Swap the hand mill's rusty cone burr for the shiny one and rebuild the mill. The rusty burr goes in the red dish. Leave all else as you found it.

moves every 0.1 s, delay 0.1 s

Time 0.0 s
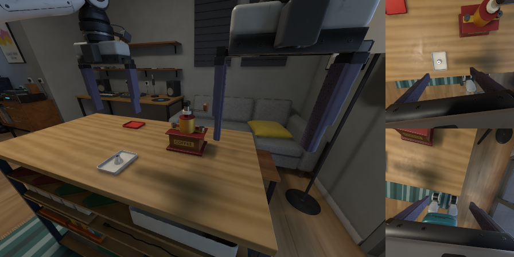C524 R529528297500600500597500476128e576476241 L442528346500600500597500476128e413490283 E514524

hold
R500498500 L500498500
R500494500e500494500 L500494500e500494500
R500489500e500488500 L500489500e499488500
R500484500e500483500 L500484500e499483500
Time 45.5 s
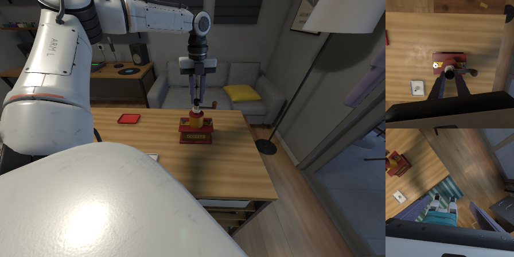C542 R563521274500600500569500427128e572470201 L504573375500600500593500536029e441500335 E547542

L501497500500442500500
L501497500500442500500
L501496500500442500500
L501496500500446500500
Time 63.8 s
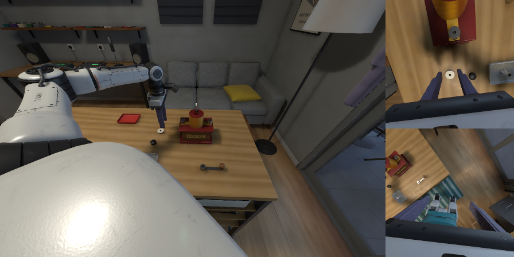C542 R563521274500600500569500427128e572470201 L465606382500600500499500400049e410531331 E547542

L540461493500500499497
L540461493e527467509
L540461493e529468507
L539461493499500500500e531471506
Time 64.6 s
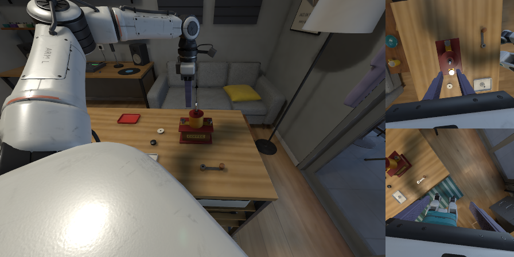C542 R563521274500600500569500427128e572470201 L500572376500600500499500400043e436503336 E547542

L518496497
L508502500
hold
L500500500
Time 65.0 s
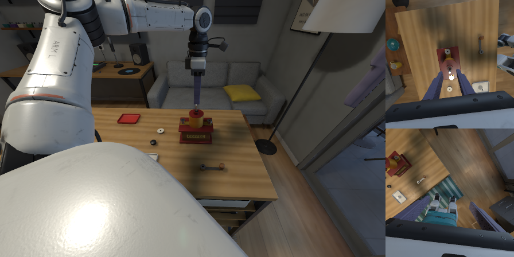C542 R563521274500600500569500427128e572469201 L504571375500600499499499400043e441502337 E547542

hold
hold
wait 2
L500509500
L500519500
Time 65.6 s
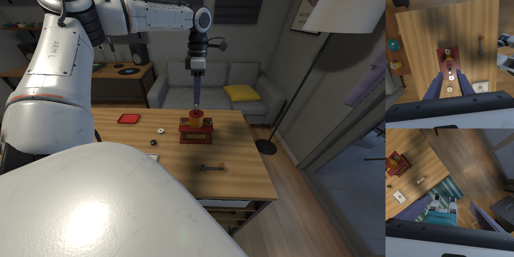C542 R563521274500600500569500427128e572470201 L505572375500600500499500400043e440502337 E547542

L500528500
L500532500
L499528500
L500520500
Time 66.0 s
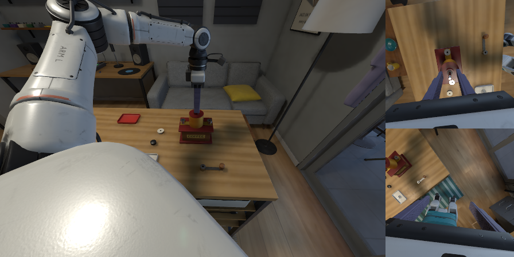C542 R563521274500600500569500427128e572470201 L504585375500600499499499400043e440506339 E547542

L500510500
hold
hold
L500499500501500500460
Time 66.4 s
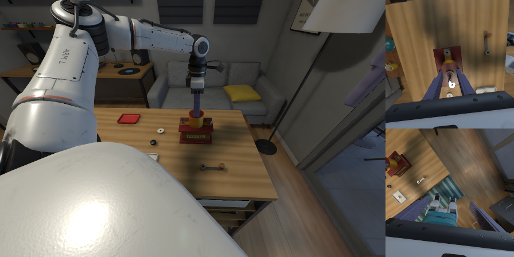C542 R563521274500600500569500427128e572470201 L504588375500600500499500400043e440507339 E547542

L500500500501500500460
L500500500500500500460
hold
L500500500500500500473
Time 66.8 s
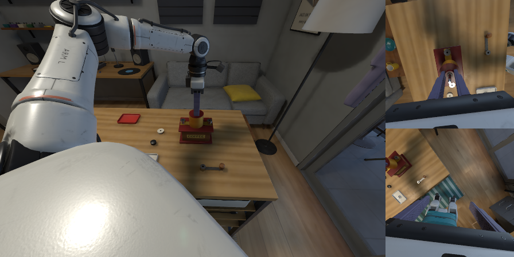C542 R563521274500600500569500427128e572470201 L504587375500600500499500400027e440507339 E547542

hold
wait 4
L500490500
L500479500
L501472500
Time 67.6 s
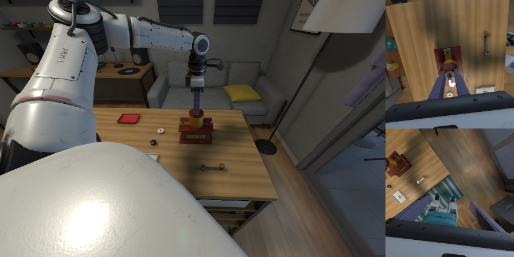C542 R563521274500600500569500427128e572470201 L504583375500600500499500400027e440506338 E547542

L500469500
L500468500
L499469499
L492473499
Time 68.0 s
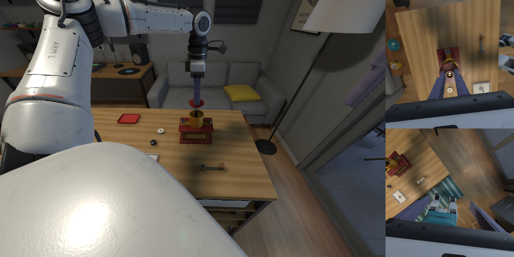C542 R563521274500600500569500427128e572470201 L504570375500600500499500400027e440501336 E547542

L483480497
L471500495
L462521493
L462537493499500500500
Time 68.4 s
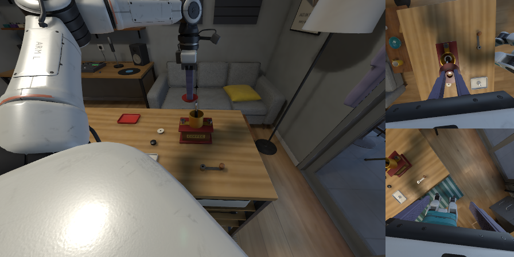C542 R563521274500600500569500427128e572470201 L493569373500600501499501400027e428505334 E547542

L466544494
L469546495
L469546494
L469547494
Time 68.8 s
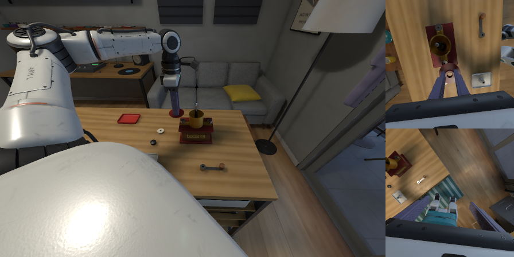C542 R563521274500600500569500427128e572470201 L478589370500600500499500400027e413522332 E547542

L470547495
L476545496
L483542496e488537489
L490538498
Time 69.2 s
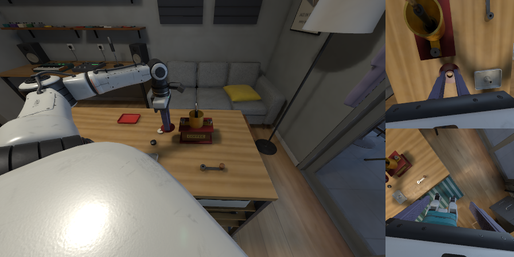C542 R563521274500600500569500427128e572470201 L468609368501600500499500400027e405544327 E547542

L496535499
L500529500
L501522501
L500514500
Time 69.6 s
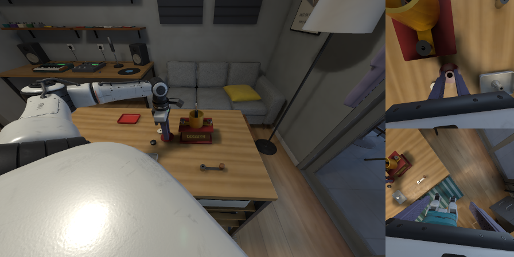C542 R563521274500600500569500427128e572470201 L467622368500600500499500400027e405543327 E547542

L500507500
L501503500
hold
hold
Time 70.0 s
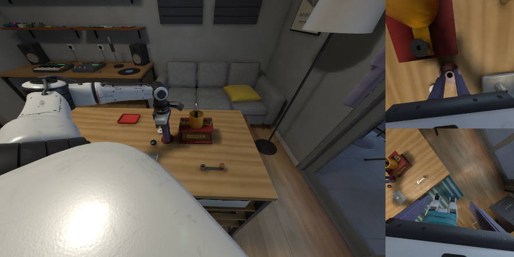C542 R563521274500600500569500427128e572470201 L467624368500600500499500400027e405542328 E547542

hold
L500501500500500500515
hold
hold
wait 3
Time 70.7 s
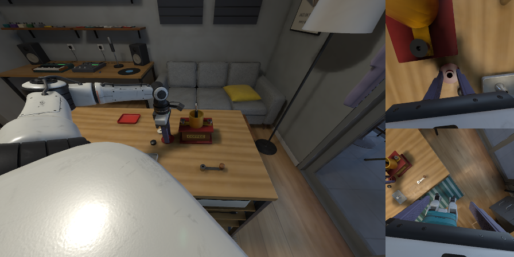C542 R563521274500600500569500427128e572470201 L467624368500600500499500400042e405542328 E547542

L500494500
L500485500
L500475500
L500467500
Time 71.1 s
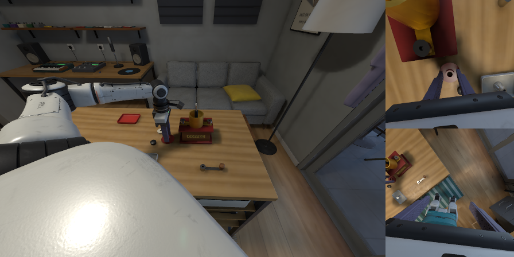C542 R563521274500600500569500427128e572470201 L467620368500600500499500400042e404545327 E547542

L505463497500503500500
L513464492500508500500
L524466487500514501495
L536468481499520501500e519445514
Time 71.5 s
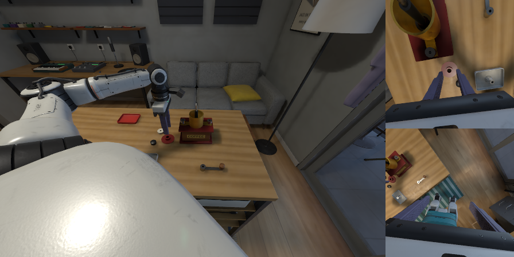C542 R563521274500600500569500427128e572470201 L471604366501600501491501400042e407537329 E547542

L543471477499525500492e527443513
L545473476499526500500e531448510
L546472481500527499495e537455508
L549474488499529499500
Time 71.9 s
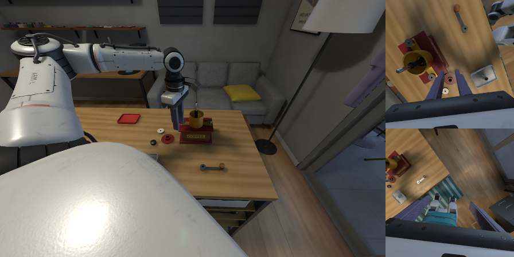C542 R563521274500600500569500427128e572470201 L489591357499600501456500410031e421513334 E547542

L549480502499530499500
L547488521499530499500
L542494536499529499500
L537498543500527499500
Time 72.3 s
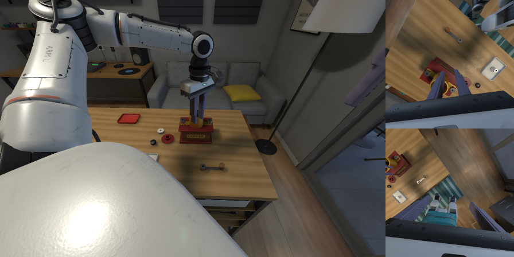C542 R563520274500600500569500427128e572469201 L510583361499600500421499439031e443504338 E547542

L529504537501521498500
L518512525501513498500
L508513515501507499500
L502507507
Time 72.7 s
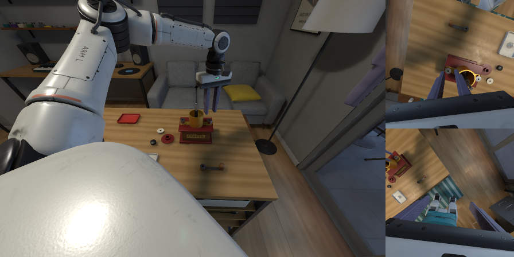C542 R563521274500600500569500427128e572469201 L521586374500600499407499463031e455507341 E547542

L500502502
hold
hold
hold
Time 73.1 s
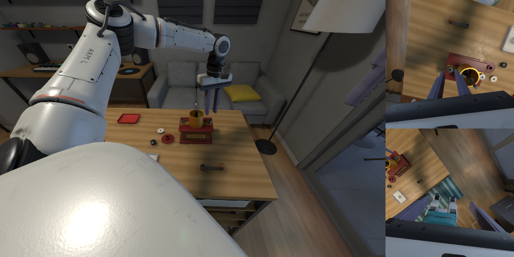C542 R563520274500600500569500427128e572470201 L521587375500600500407500464031e455507341 E547542

hold
hold
L500512500
L499525501
L499529501
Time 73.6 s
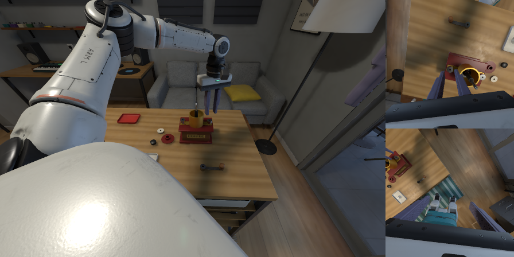C542 R563520274500600500569500427128e572470201 L521591375500600500407500464031e455509342 E547542

L500525500
L500515500
hold
hold
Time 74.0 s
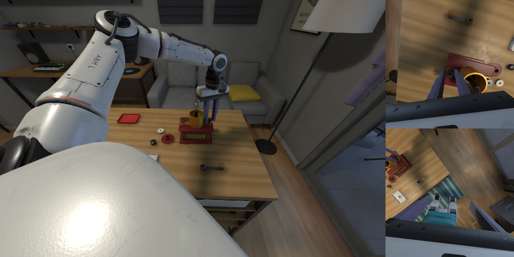C542 R563521274500600500569500427128e572469201 L521599375500600500407500464031e456511343 E547542

L500499500500500500469
hold
L500500500
hold
hold
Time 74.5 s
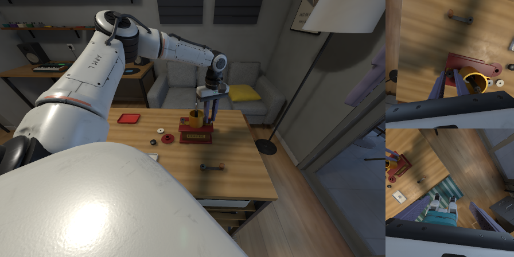C542 R563521274500600500569500427128e572469201 L521599375500600500407500464022e456511343 E547542

hold
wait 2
L500500500500476500500
L500500499500452500500
L500500499500444500500
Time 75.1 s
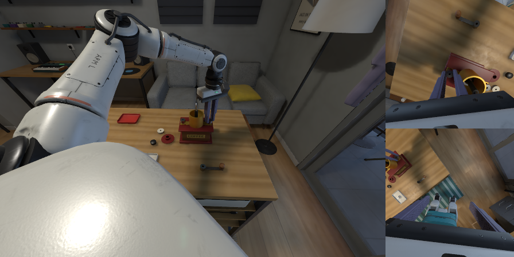C542 R563521274500600500569500427128e572470201 L521599375500600500425500434022e457510342 E547542

L500500500500444500500
L500500500500443500500
L500500500500443500500
L501500500500443500500
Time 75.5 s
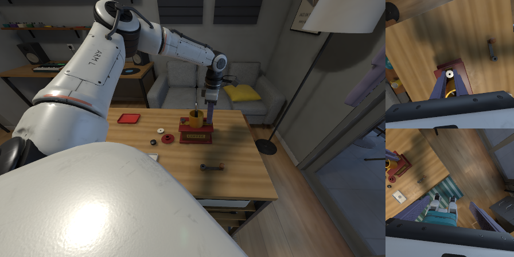C542 R563521274500600500569500427128e572470201 L521599375500600500501500400022e459507341 E547542

L501500500500444500500
L500500500500444500500e503495498
L500500500500443500500
L500500500500443500500e500500500
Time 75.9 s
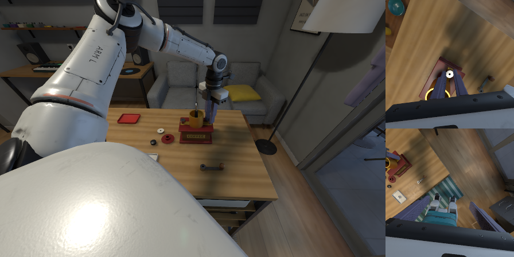C542 R563521274500600500569500428128e572470201 L521599375500600500576500435022e461504339 E547542

L500500500500443500500
L500500500500443500500e499501501
L500500501500443500500
L500500501500444500500e500501500
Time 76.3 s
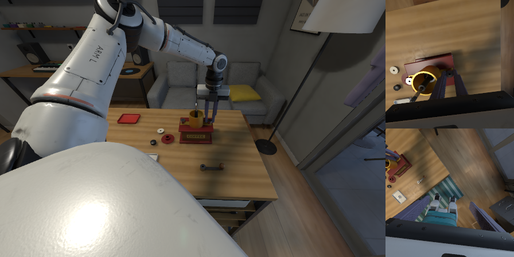C542 R563521274500600500569500427128e572470201 L521599375500600500599500516022e461504339 E547542

L500500501500444500500
L500500500500443500500e498502501
L500500500500443500500
L500500500500443500500e499501501
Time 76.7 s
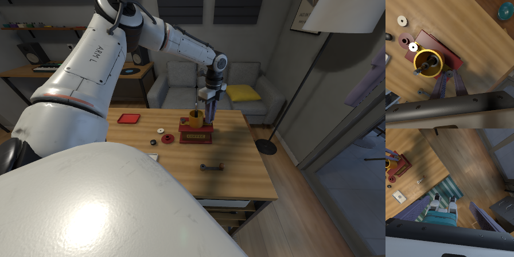C542 R563521274500600500569500428128e572469201 L521599375500600500553500585022e461504339 E547542

L499500500500447500510
L499500500500467500508
hold
L499500500500498500500
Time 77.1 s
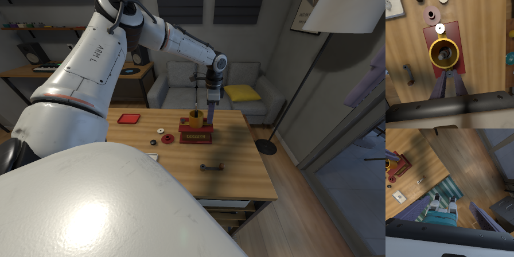C542 R563521274500600500569500427128e572470201 L521599375500600500505500600032e461504339 E547542

L500500500500504500500
L501500500500525500500
L500500500500547500500
L500500500500557500500
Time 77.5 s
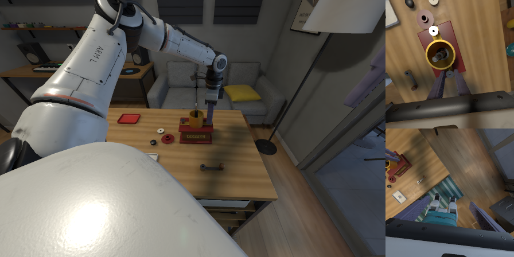C542 R563521274500600500569500427128e572470201 L521599375500600500540500592030e460505340 E547542

L500500500500559500500
L500500500500559500500
L500500500500559500500
L500500500500560500500
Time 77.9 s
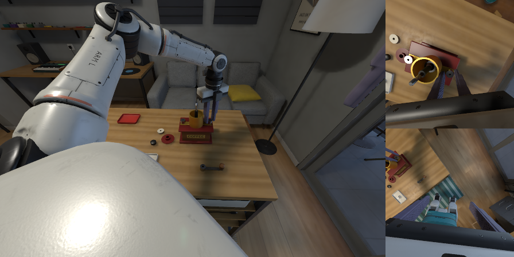C542 R563521274500600500569500427128e572470201 L521599375500600500596500526030e457509342 E547542

L500500500500560500500
L500501500500559500500
L501500500500559500500
L500500500500559500500
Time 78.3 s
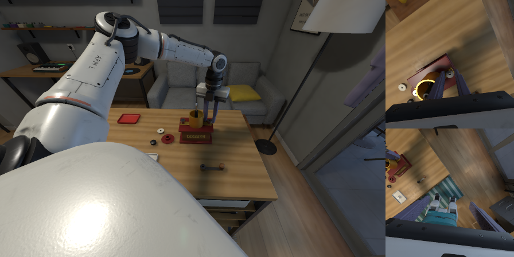C542 R563521274500600500569500427128e572470201 L521599375500600500580500441030e456512343 E547542

L500500500500559500500e499501500
L500500500500559500500
L500500500500559500500
L500500500500559500500e501498499
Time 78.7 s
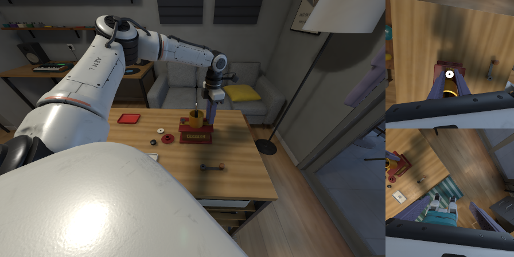C542 R563521274500600500569500427128e572470201 L521599375500600500504500400030e455514343 E547542

L500500500500559500500
L501499500501559500500e500499500
L500500500500559500500e500497499
L499501500500559500500
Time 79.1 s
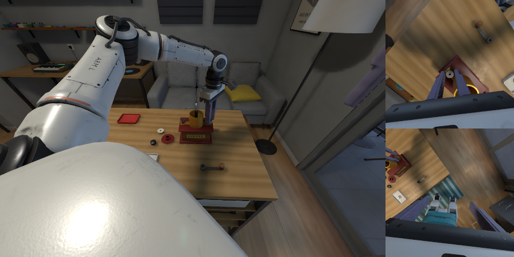C542 R563521274500600500569500428128e572470201 L521599375500600500425500434030e456513343 E547542

L500500501500559500500e499501500
L500500500500559500500e500500500
L500500500500559500500
L500500500500559500500
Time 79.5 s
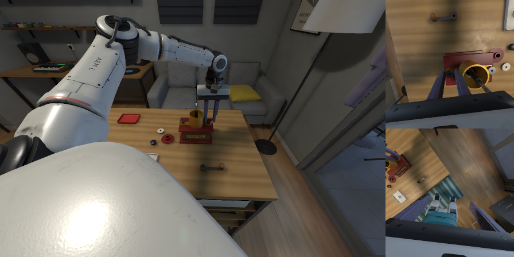C542 R563521274500600500569500427128e572470201 L521599375500600500402500518030e455513343 E547542

L500500500500555500470
L500500500500535500500
hold
hold
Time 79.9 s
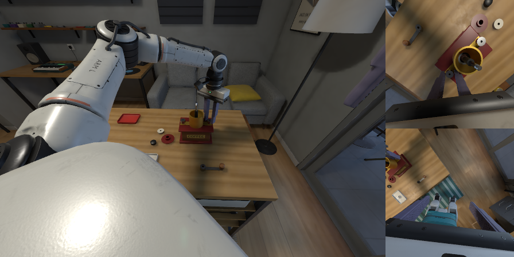C542 R563521274500600500569500427128e572470201 L521599375500600500424500565029e455515344 E547542

hold
hold
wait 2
L500500500500475500500
L500500500500451500500
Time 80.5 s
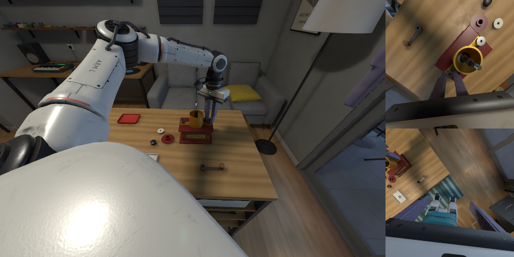C542 R563521274500600500569500427128e572470201 L521599375500600500421500561023e455515344 E547542

L500500500500442500500
L500500500500441500500
L500500500500441500500
L500500500500441500500
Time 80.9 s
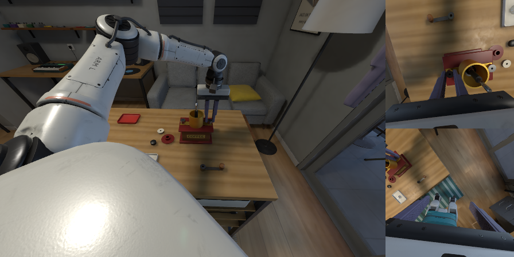C542 R563521274500600500569500427128e572470201 L521599375500600500402500479023e456512343 E547542

L500500500500441500500
L500500500500441500500
L500500500500441500500
L500500500500440500500
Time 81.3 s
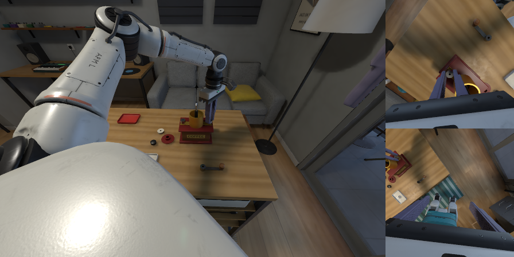C542 R563521274500600500569500427128e572470201 L521599375500600500455500411023e458509341 E547542

L500500500500440501500
L500500500500441501500e508488494
L500500500500441500500
L500500500500441500500e502496498
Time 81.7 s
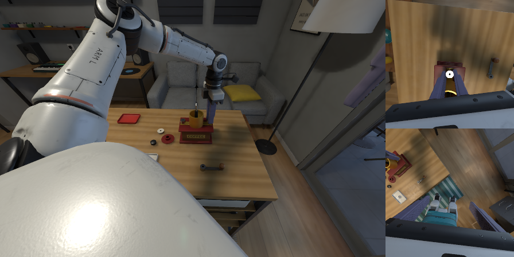C542 R563521274500600500569500427128e572470201 L521599375500600500542500409023e461504339 E547542

L500500500500441500500e498502501
L500500500500441500500e499501500
L500500500500441500500e499502501
L500500500500441500500
